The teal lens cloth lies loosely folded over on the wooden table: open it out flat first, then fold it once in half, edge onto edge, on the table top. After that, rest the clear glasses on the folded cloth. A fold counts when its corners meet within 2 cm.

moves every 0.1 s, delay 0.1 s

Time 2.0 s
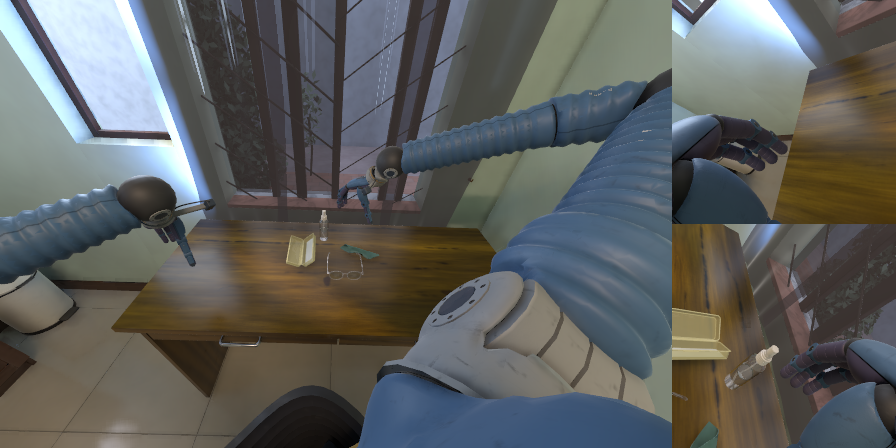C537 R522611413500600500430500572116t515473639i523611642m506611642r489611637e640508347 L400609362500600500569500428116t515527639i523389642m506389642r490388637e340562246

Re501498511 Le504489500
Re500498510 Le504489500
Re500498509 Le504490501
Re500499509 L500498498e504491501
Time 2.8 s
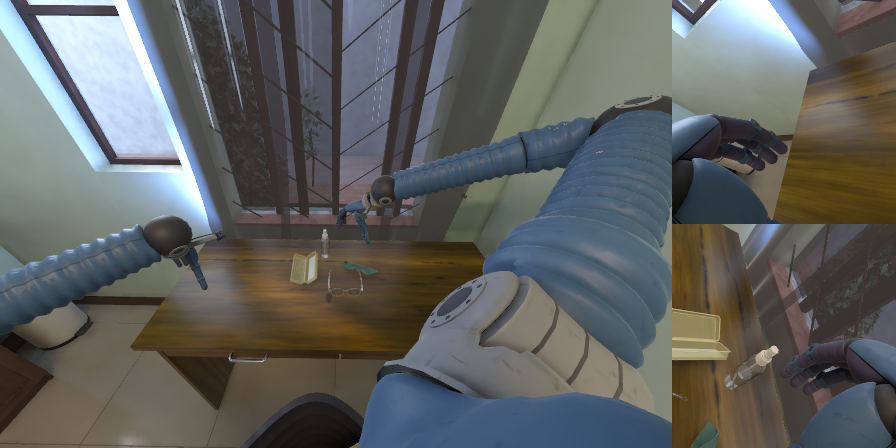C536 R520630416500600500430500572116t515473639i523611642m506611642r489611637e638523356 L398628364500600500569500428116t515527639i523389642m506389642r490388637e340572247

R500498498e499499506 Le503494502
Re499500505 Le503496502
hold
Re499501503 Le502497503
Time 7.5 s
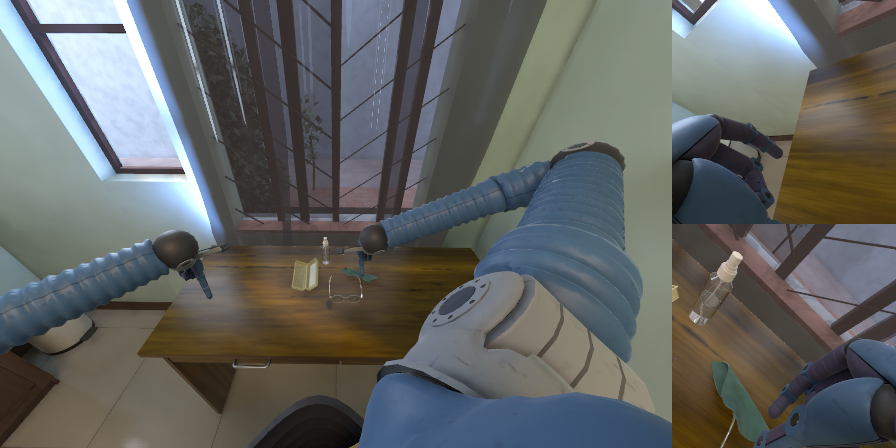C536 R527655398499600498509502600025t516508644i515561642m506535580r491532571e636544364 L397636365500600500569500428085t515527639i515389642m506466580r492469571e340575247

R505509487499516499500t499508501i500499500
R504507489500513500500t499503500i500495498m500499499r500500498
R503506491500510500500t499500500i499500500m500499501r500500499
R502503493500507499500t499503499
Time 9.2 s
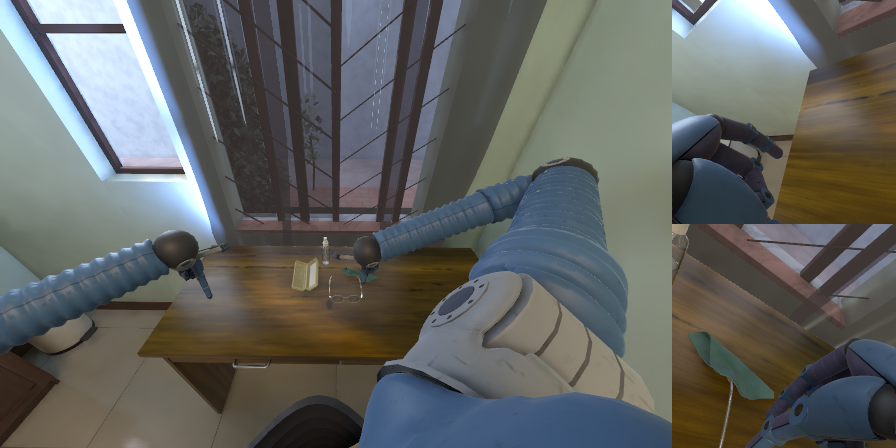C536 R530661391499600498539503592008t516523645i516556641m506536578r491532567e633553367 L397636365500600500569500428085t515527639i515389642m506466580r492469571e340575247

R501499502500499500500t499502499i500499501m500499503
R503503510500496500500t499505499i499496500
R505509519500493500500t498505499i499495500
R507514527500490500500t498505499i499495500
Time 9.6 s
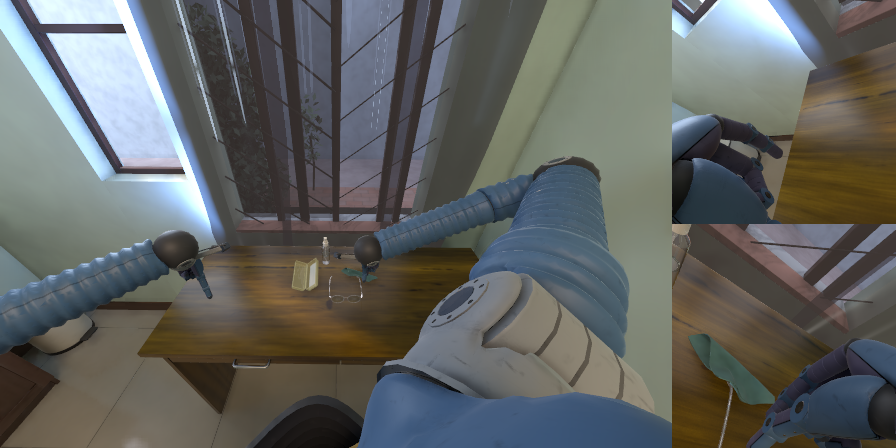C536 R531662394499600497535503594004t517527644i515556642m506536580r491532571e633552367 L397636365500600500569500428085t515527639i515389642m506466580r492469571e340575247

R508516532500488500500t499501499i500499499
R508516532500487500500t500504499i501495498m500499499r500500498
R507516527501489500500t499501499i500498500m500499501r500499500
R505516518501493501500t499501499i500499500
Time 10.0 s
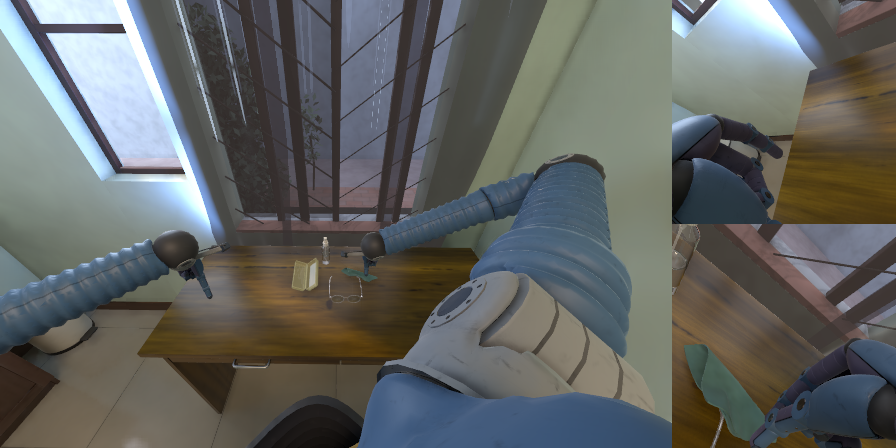C536 R534670408500600496518504598000t517532644i516552641m506536580r491532570e634551366 L397636365500600500569500428085t515527639i515389642m506466580r492469571e340575247

R503517509t499503499i500497500m500499498r500500498
R501517503500499500500t499499499i500499500m500499501r500501500
R500517500r500500501
R500515499t498497499r500500502
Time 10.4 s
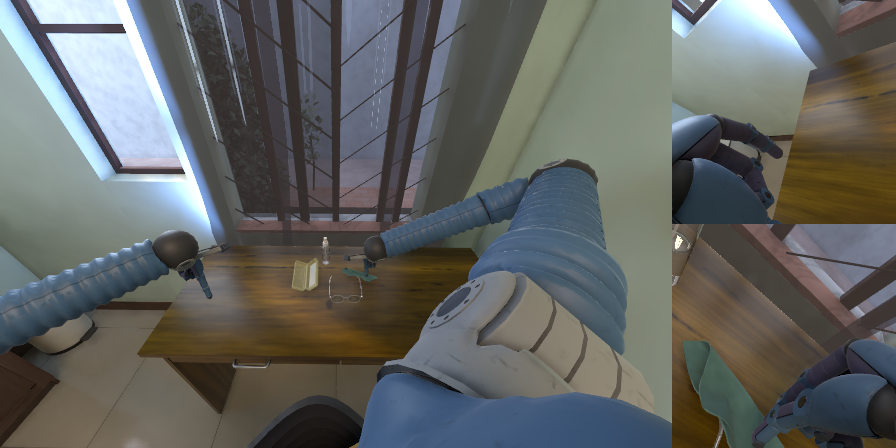C536 R535678412500600496514504599000t517535644i515550642m506535581r491532569e633554367 L397636365500600500569500428085t515527639i515389642m506466580r492469571e340575247

R500511499
R500505499
hold
hold
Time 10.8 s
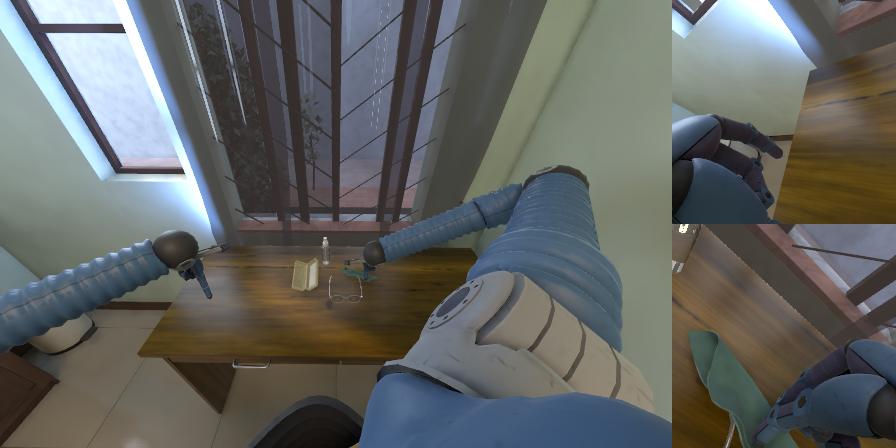C536 R535683412500600496514504599000t517535644i515550642m506535581r491531571e632558368 L397636365500600500569500428085t515527639i515389642m506466580r492469571e340575247

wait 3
R500499499
R500500499
R500500498t498497500
hold
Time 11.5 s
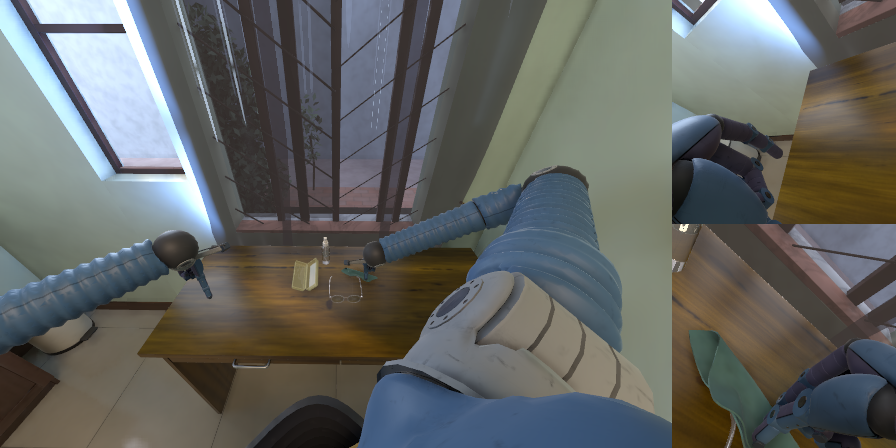C536 R536684412500600497514503599000t517535644i515550642m506535581r491531571e632558368 L397636365500600500569500428085t515527639i515389642m506466580r492469571e340575247

R500499499t498498500
R500499499
R501500499m500500499
R503500501
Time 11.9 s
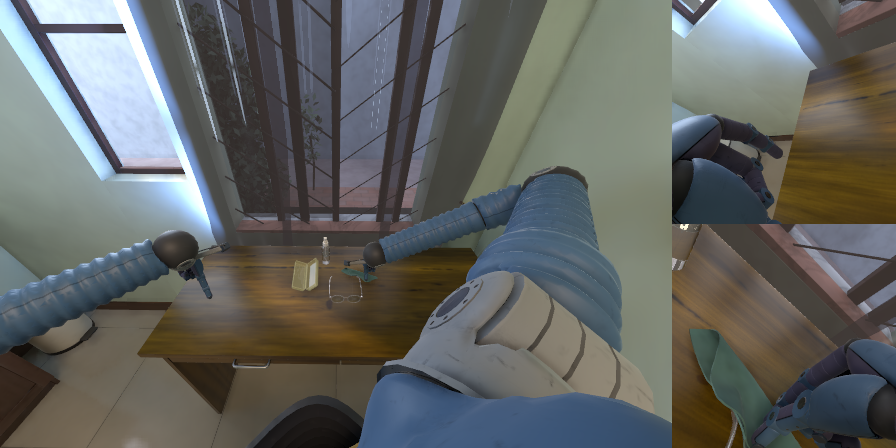C536 R536684412500600497514503599000t516533644i515550642m506535582r491531571e632558368 L397636365500600500569500428085t515527639i515389642m506466580r492469571e340575247

R506500503
R509499504
R511499505
R512499506
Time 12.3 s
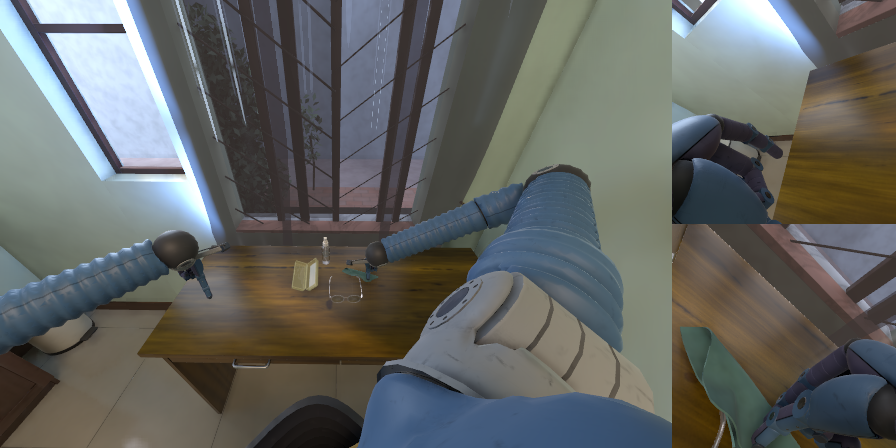C536 R539685414500600497514503599000t516533644i515550642m506535581r491531571e632557368 L397636365500600500569500428085t515527639i515389642m506466580r492469571e340575247

R512500506t498499500
R512500506
R511500505
R509500504t497500500
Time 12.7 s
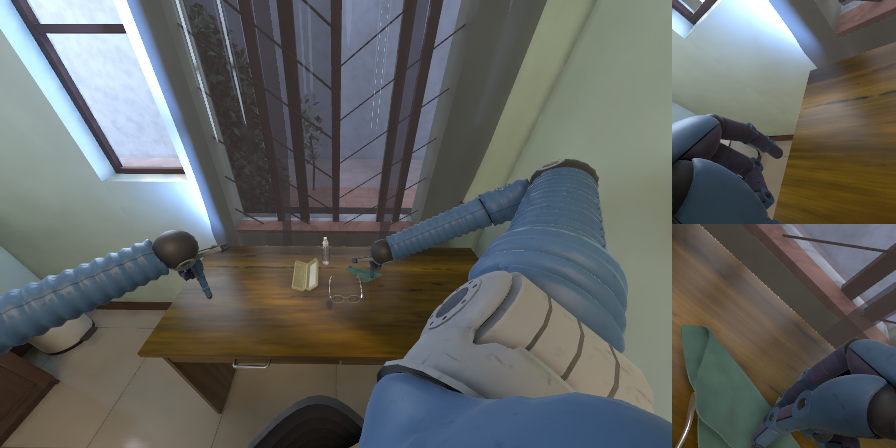C536 R543685417500600497514503599000t516532644i515550642m506535581r491531571e633554367 L397636365500600500569500428085t515527639i515389642m506466580r492469571e340575247

R506500502
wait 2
R501500498
hold
R500495499t497497500i500504500
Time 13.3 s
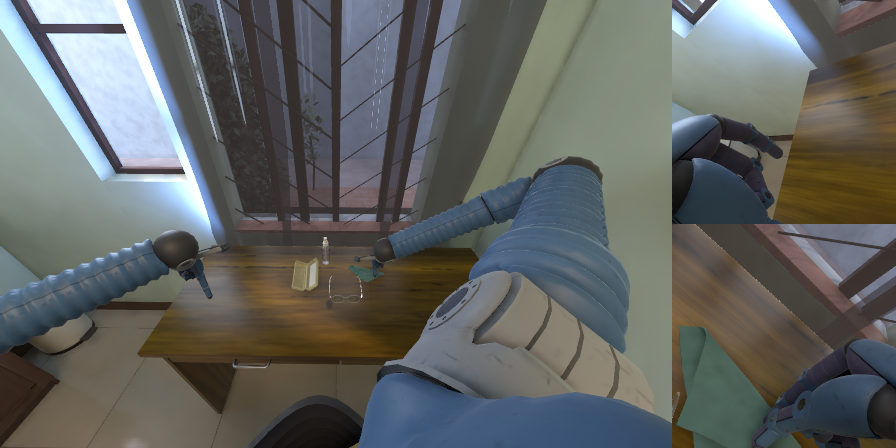C536 R545685418500600497514504599000t515532644i515550642m506535581r491531571e634552366 L397636365500600500569500428085t515527639i515389642m506466580r492469571e340575247

R500489498t497492500i500507500
R497486495t498490500i499509500
R492487490t500493500
R487490487501501500500t500495500
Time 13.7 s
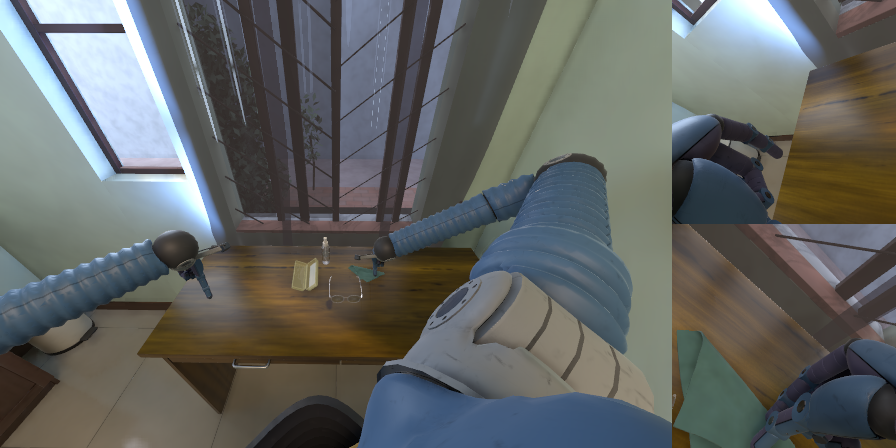C536 R545682417500600497514504599003t515528644i515556642m506534581r491531571e634550366 L397636365500600500569500428085t515527639i515389642m506466580r492469571e340575247

R484494484501502500500i500501500
R484498484500502500500
R486502485
R490505489500501500500
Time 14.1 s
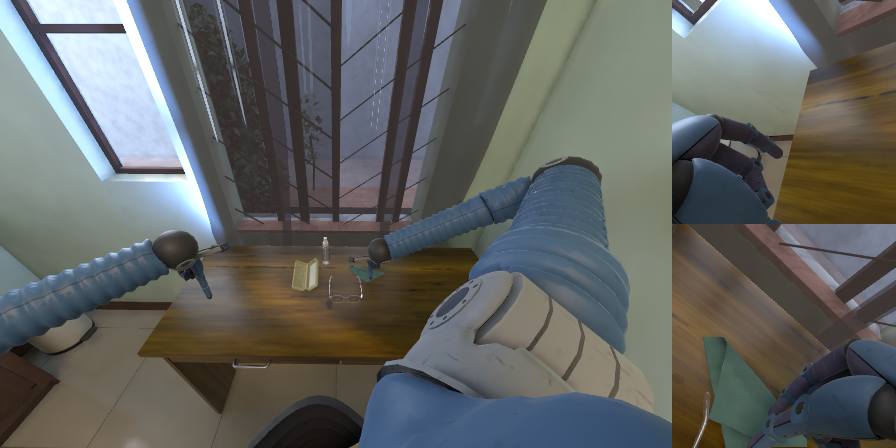C536 R539680412500600497516503599006t516525644i515560642m506534581r491531571e633553367 L397636365500600500569500428085t515527639i515389642m506466580r492469571e340575247

R495509494t500498499m500501500
R498509497
hold
Rt499496499
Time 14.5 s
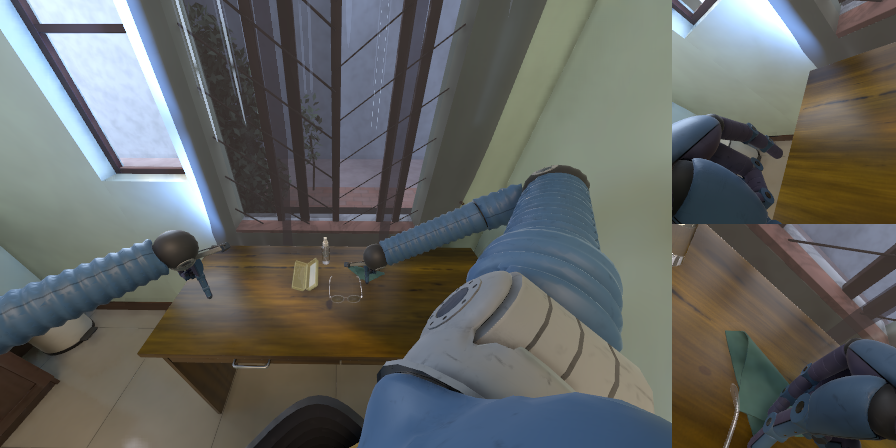C536 R536684409500600497517503599005t516527644i515560642m506534581r491531571e632558368 L397636365500600500569500428085t515527639i515389642m506466580r492469571e340575247

hold
hold
R500499499t498496500m500500499
R499500499
R498501498
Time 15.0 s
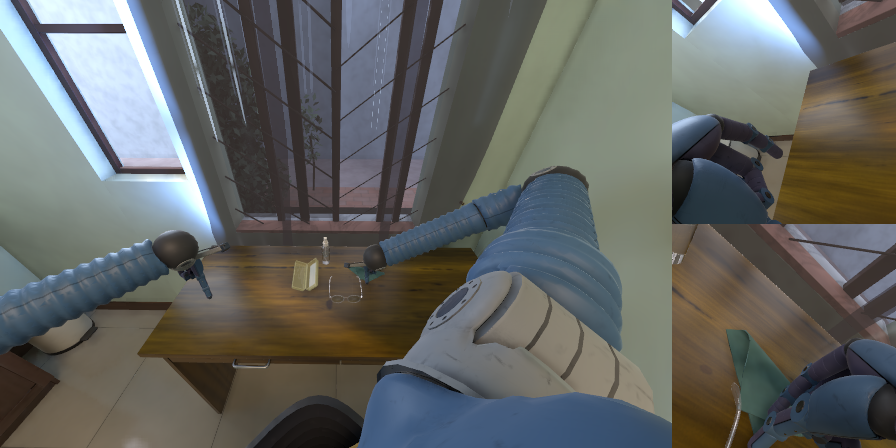C536 R536684409500600497517503599005t516526644i515560642m506534581r491531571e632558368 L397636365500600500569500428085t515527639i515389642m506466580r492469571e340575247

R498501498t499497500
R500501499
R500502499
Ri500501501
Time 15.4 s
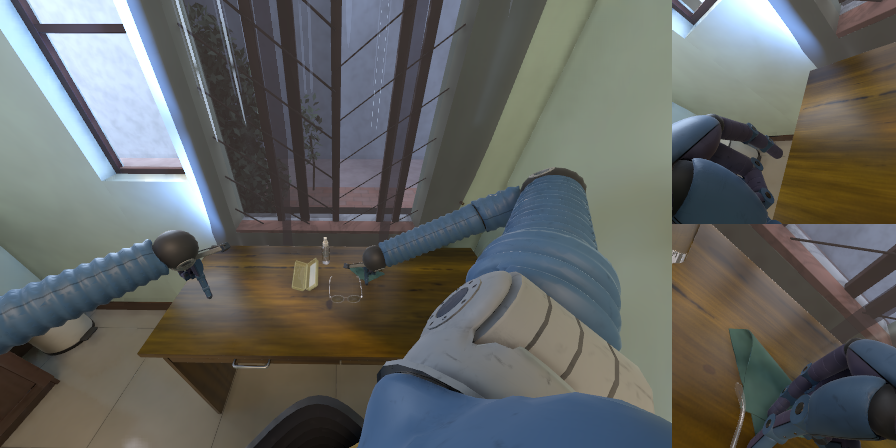C536 R536685409500600497517503599007t516525644i515559641m506534581r491531571e631559368 L397636365500600500569500428085t515527639i515389642m506466580r492469571e340575247

R500501498t499498500
Rt499497500
Rt498497500
Ri499502501
hold
Rt498497500i499503502
Rt499502500i500499501
R500501497t500505500i500497501
Ri500496500
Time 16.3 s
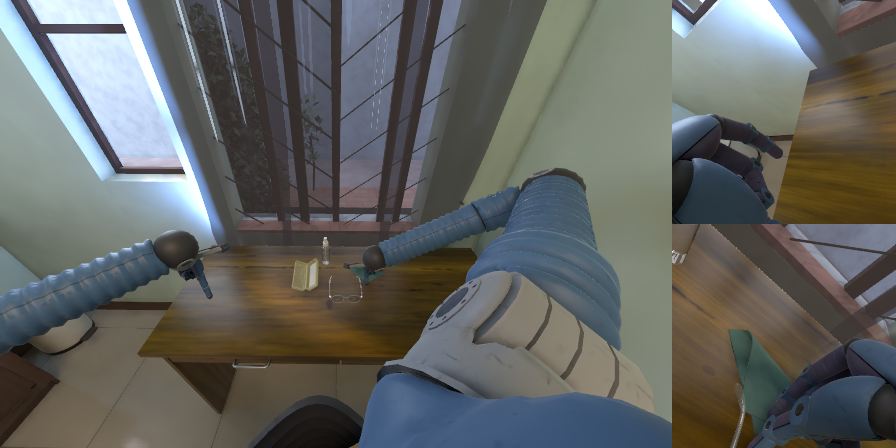C536 R536685410500600498517503599007t515524644i515558642m506533581r491531571e631560368 L397636365500600500569500428085t515527639i515389642m506466580r492469571e340575247

R500501497t500505500i500495500
Rt499504500i500495500
Rt499504499i500496500
Rt499504499i500496500
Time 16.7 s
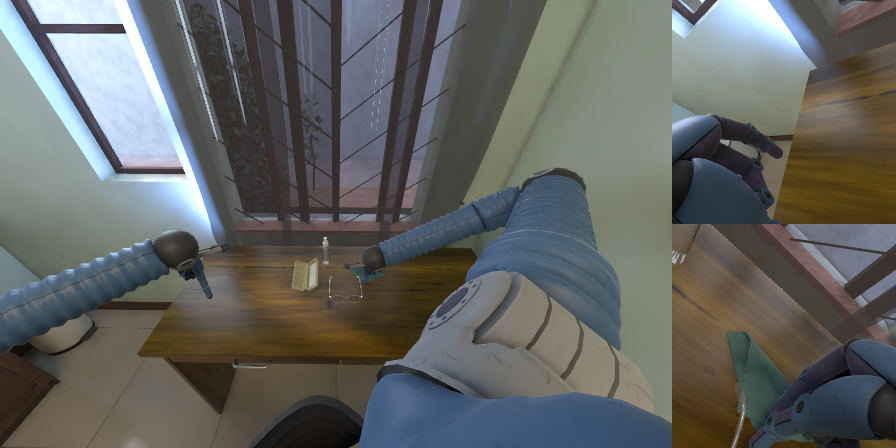C536 R536685409500600498517503599000t516528644i515554642m506534581r491531571e631559368 L397636365500600500569500428085t515527639i515389642m506466580r492469571e340575247

Rt499505499i500496500
Rt499505499i500496500
Rt499505499i500496500
R500501498t499505499i500496500
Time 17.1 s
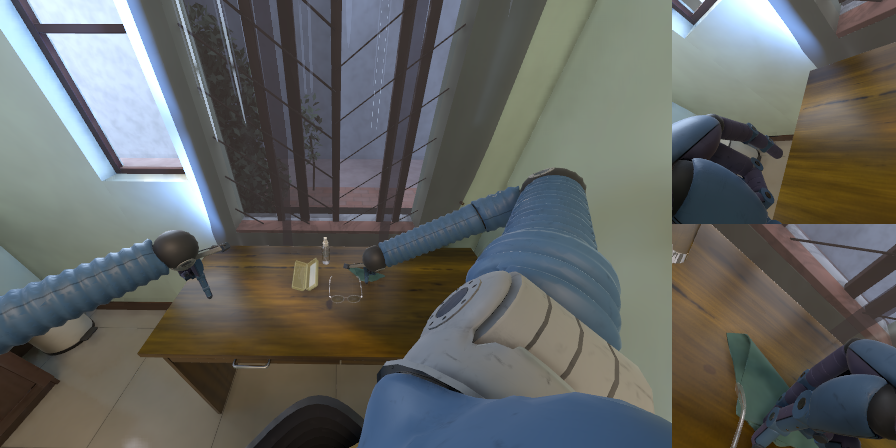C536 R536685409500600497517503599000t516533644i515549642m506535581r491531571e631560368 L397636365500600500569500428085t515527639i515389642m506466580r492469571e340575247

Rt499505499
Ri500501500
Rt499503500i500497499
R500501497t499510499i501491496m501499497r500500497
Rt500516498i502485494m501500496r500500496
Rt500518498i503485493
R500501497m500500496r500501496
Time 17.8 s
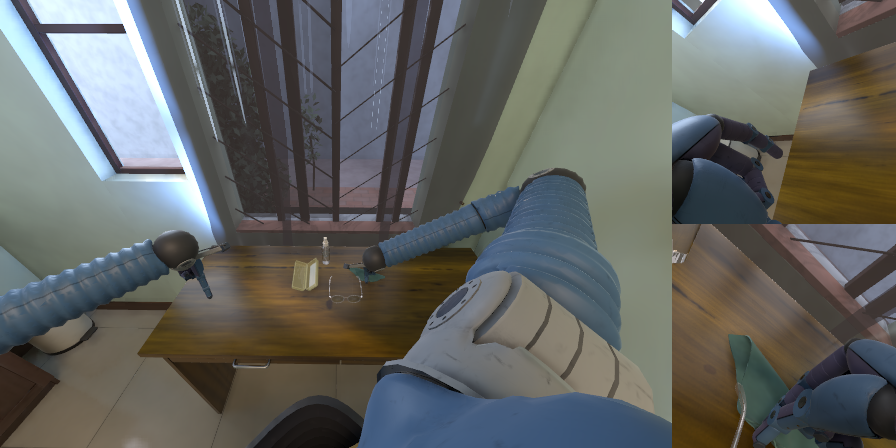C536 R536685409500600497517503599000t516535644i515546641m507535580r491532568e631560368 L397636365500600500569500428085t515527639i515389642m506466580r492469571e340575247

Rt500518498m500500496r500501496
R500501497
R500501496m500500496r500501497
Rm500500496r500501497
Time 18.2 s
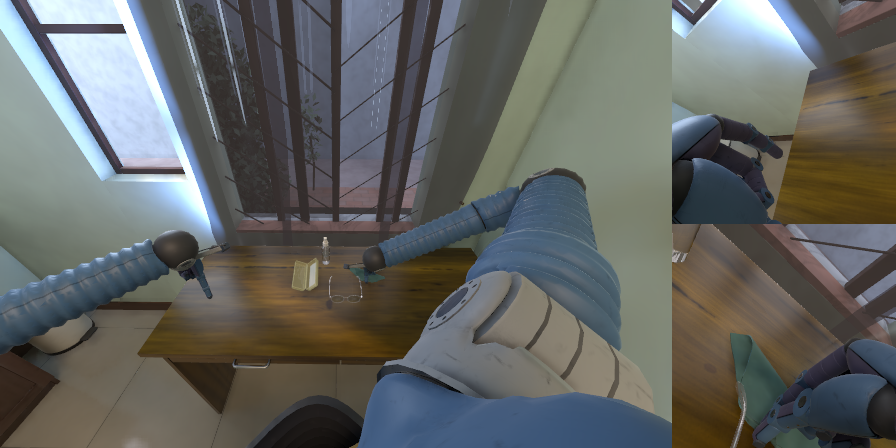C536 R536685409500600497517503599000t517536644i517546642m507536578r491533564e631560368 L397636365500600500569500428085t515527639i515389642m506466580r492469571e340575247

Rr500501497
Rm500500496r500501497
Rr500501497
Rm500500496r500501498
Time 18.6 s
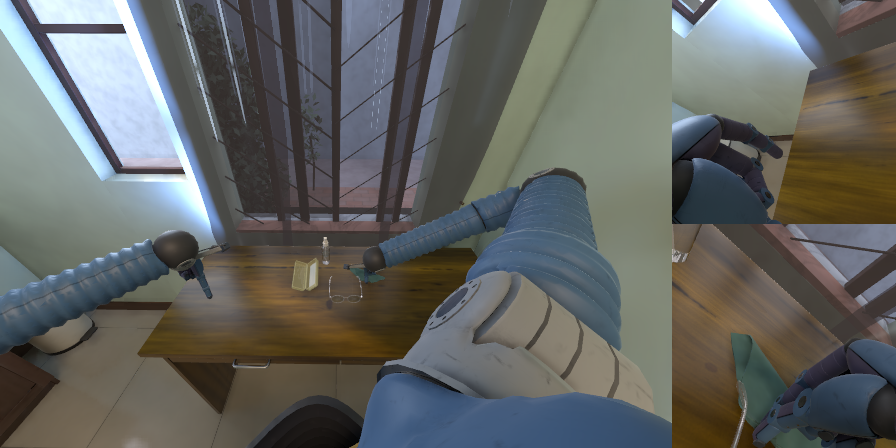C536 R536685409500600497517503599000t517536644i517546642m506536577r491534560e631559368 L397636365500600500569500428085t515527639i515389642m506466580r492469571e340575247

Rr500502499
Rm501500496
hold
R501496499m500500496
R502491500m500500496
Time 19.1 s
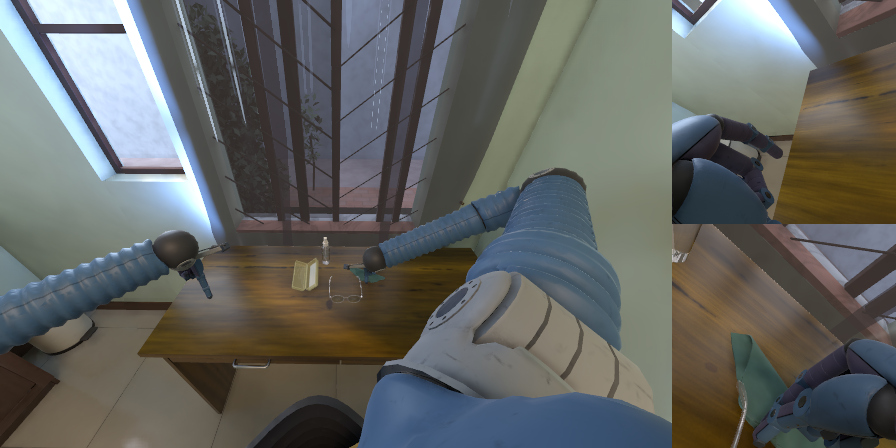C536 R536685409500600497517503599000t517536644i517547642m507536575r491536558e631559368 L397636365500600500569500428085t515527639i515389642m506466580r492469571e340575247

R502487501
R502485501m500500496
R502487501
hold
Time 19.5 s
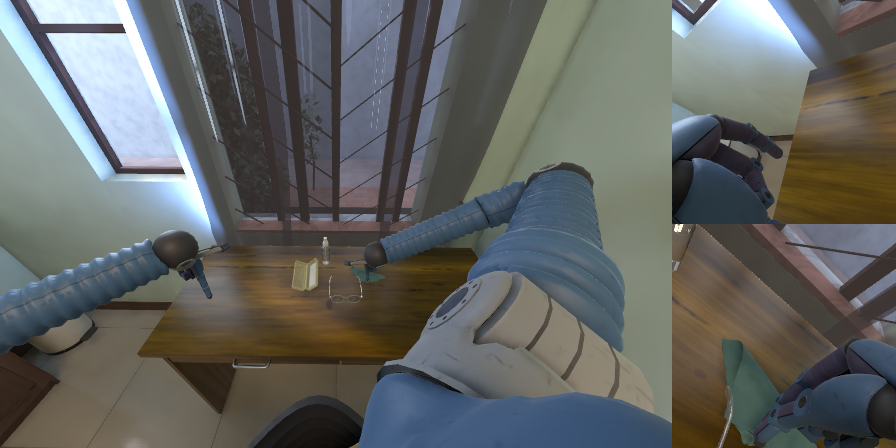C536 R537681409500600497517503599000t516537644i517547642m506536573r491536558e632556367 L397636365500600500569500428085t515527639i515389642m506466580r492469571e340575247

R500497499m501500496
hold
hold
R506497503t500514498i501487493m500500497r500499500
R512497506t499503500i499497497m500499501r500497504
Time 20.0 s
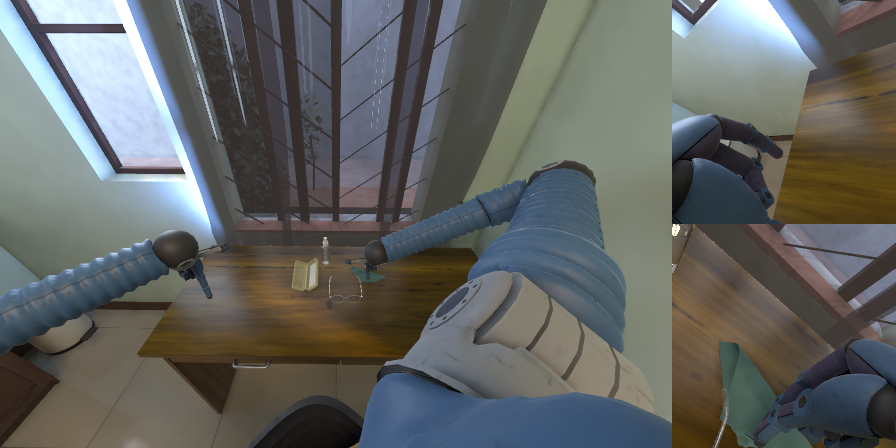C536 R537680410500600497517503599000t516537644i517547642m507536572r491536558e633555367 L397636365500600500569500428085t515527639i515389642m506466580r492469571e340575247

R516497508t499490500i499509500m500500503r500496508
R516497509t499485500i499514501m500497506r500498507
R515496509m500498506r500499507
R512496507t498490500m500499505r500499506
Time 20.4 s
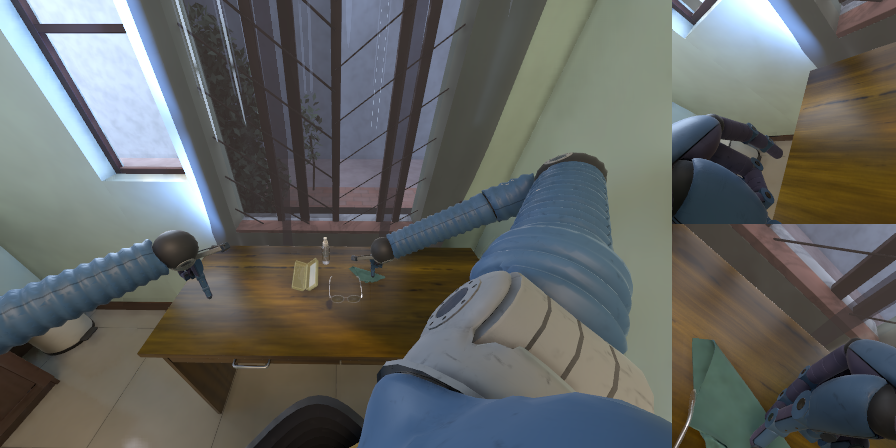C536 R543679414500600497517503599001t517529644i516557642m506533576r491532565e634550366 L397636365500600500569500428085t515527639i515389642m506466580r492469571e340575247

R507497503
Rm500501503
Ri500499500
R500498499t499497499m500502503
Rt499500499i500498500
R498499498500503500500t499503499i500495500
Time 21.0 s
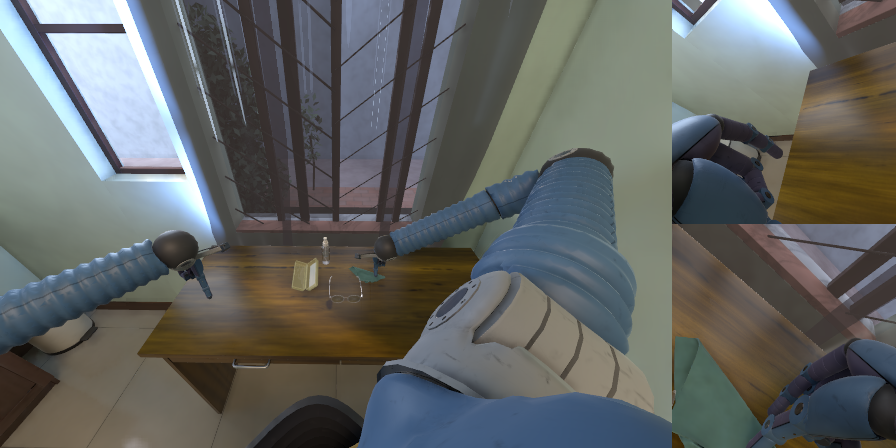C536 R546679415500600497517503599008t516523644i515561643m506533579r491531571e635547365 L397636365500600500569500428085t515527639i515389642m506466580r492469571e340575247

R496500496500506500500t499503498i500494499m500501502
R494501495500508500500t499503498i500494499
R493501495500510500500t498502498i499494499
R494502496501510500500i499496500
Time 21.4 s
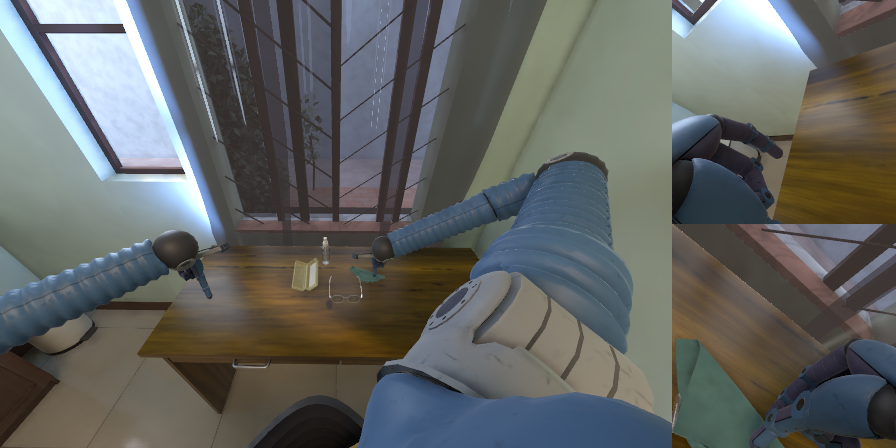C536 R544680414499600497524503597000t517532644i516556642m506534580r491531571e634550366 L397636365500600500569500428085t515527639i515389642m506466580r492469571e340575247

R495503496500509500500t498500499i500498499r500500499
R497506497500505500500t498496499i500499500r500500499
R498508498r500500499
R499506498i500499501r500500501
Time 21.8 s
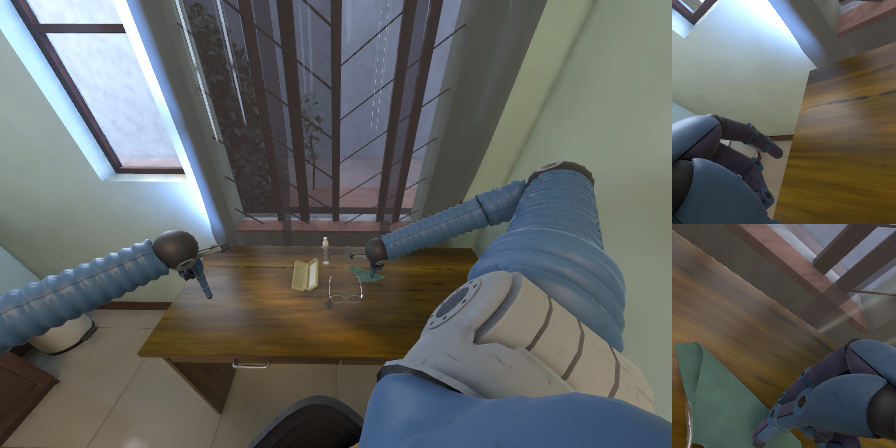C536 R542682413499600497536503593000t517535644i515552642m506535581r491531570e632556367 L397636365500600500569500428085t515527639i515389642m506466580r492469571e340575247

Rr500500501
hold
Rt498496500
hold
R500499499
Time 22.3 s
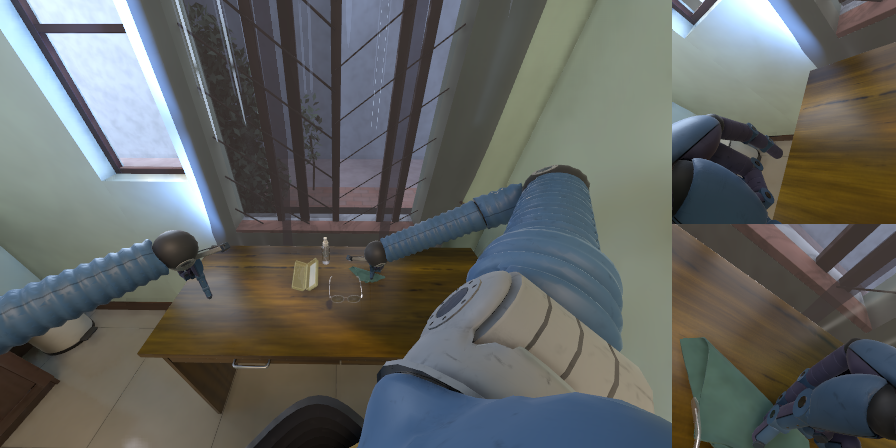C536 R542684413499600497536503593000t517534644i515551643m506535581r491531571e632558368 L397636365500600500569500428085t515527639i515389642m506466580r492469571e340575247

hold
R500500499
R501500499
R503500499
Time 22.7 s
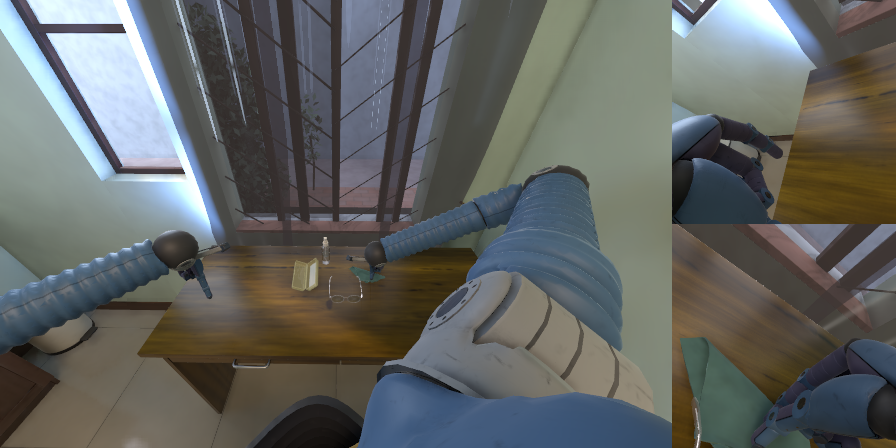C536 R542685413499600497536503593000t516532644i515551643m506534581r491531571e632558368 L397636365500600500569500428085t515527639i515389642m506466580r492469571e340575247

R505499499t498499500
R508500499
R511500500
R513499500t497500500
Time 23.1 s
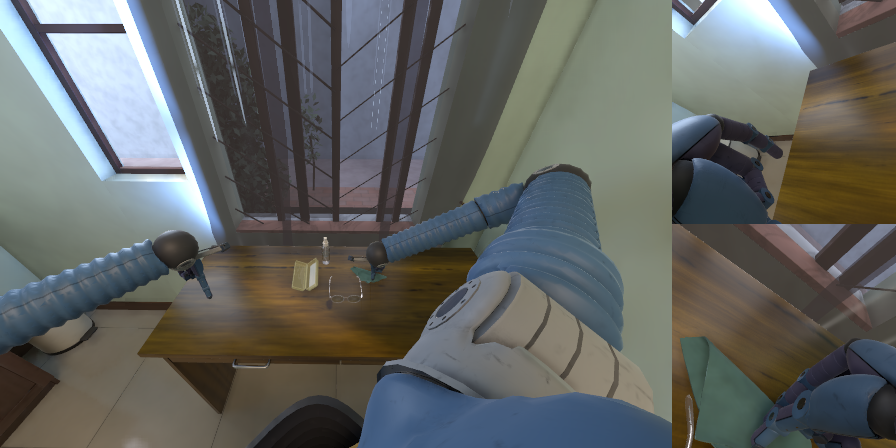C536 R544685414499600497536503593000t516532644i515551642m506534581r491531571e632557368 L397636365500600500569500428085t515527639i515389642m506466580r492469571e340575247

R514500501t497501500m501500499
R513500501
R513499501i499500500
R510499500t497501500
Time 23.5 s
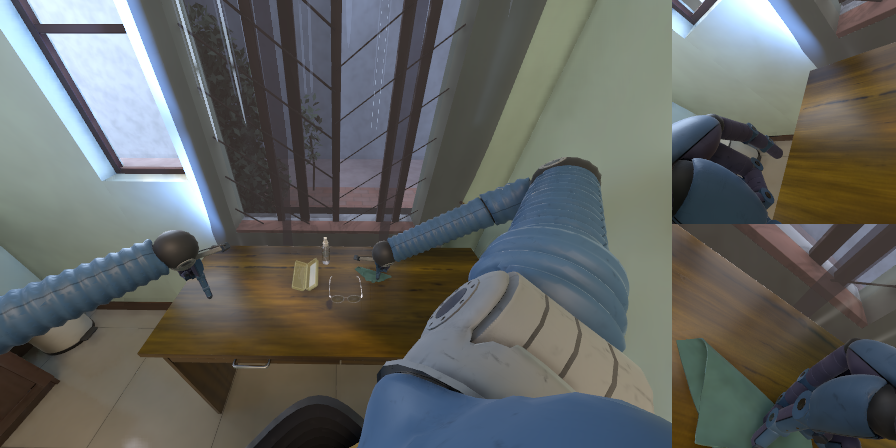C536 R549685414499600497536503593000t516532644i515551642m507534581r491531571e633552366 L397636365500600500569500428085t515527639i515389642m506466580r492469571e340575247

R508499500
R505499499
Rt496501500
hold
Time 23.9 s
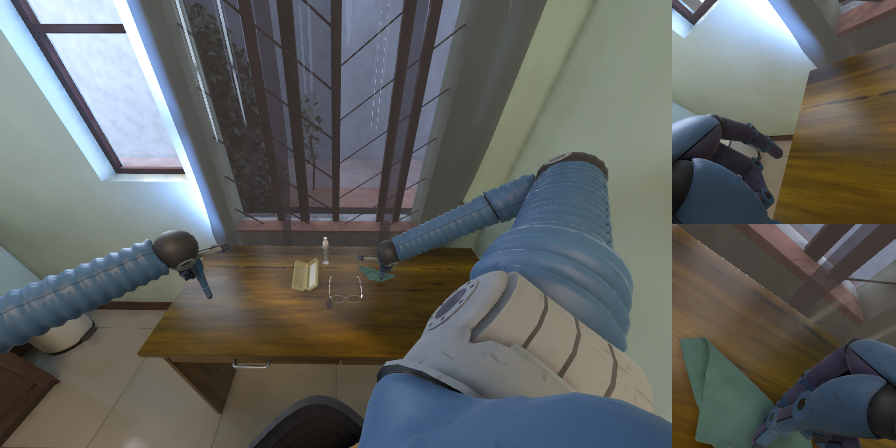C536 R553685415499600497536503593000t516532644i515551642m507534581r491531571e634549366 L397636365500600500569500428085t515527639i515389642m506466580r492469571e340575247

hold
R500491499t496496500i500503500
R499484499t496491500i500507500
R496484499500503500500t498489500i500509500
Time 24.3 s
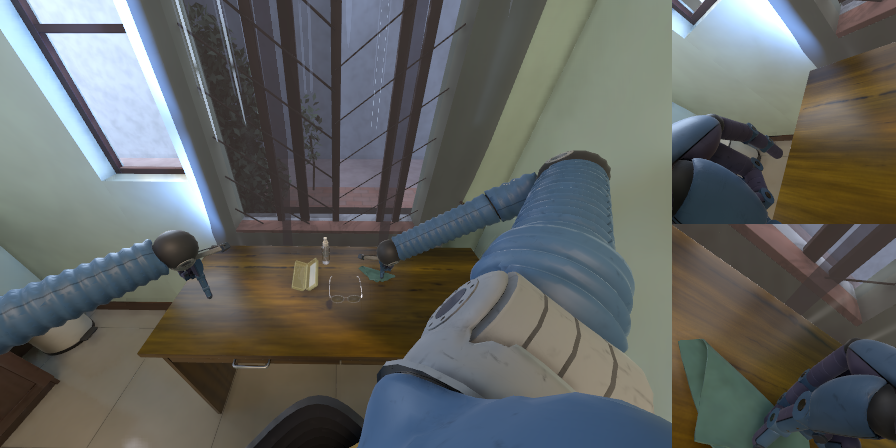C536 R553683414499600497536503593000t515532644i515552642m507534581r491531571e634549365 L397636365500600500569500428085t515527639i515389642m506466580r492469571e340575247

R492488497500506500500t500492500
R487492496500510500500i500503500
R482495496500513500500m500501500
R481498496500513499500
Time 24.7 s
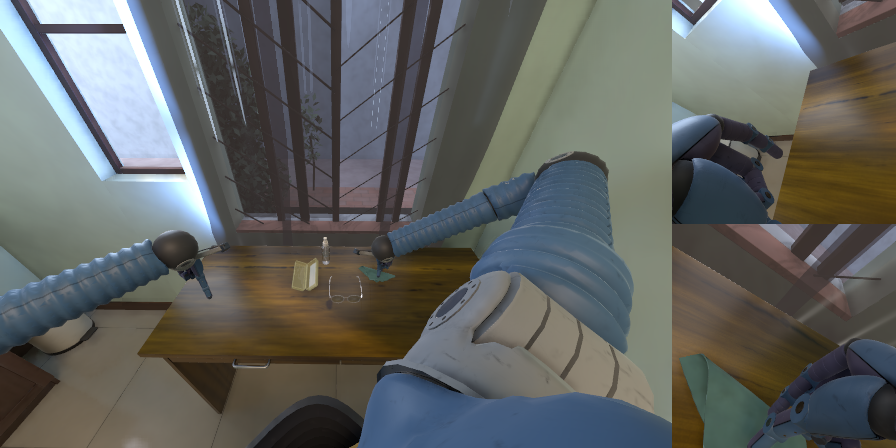C536 R549679414498600497546503589006t516526644i515560642m507533581r491531571e634549366 L397636365500600500569500428085t515527639i515389642m506466580r492469571e340575247

R482499496501512499500t499497499
R486501496501510500500
R491504497500507500500m499501500
R496508498
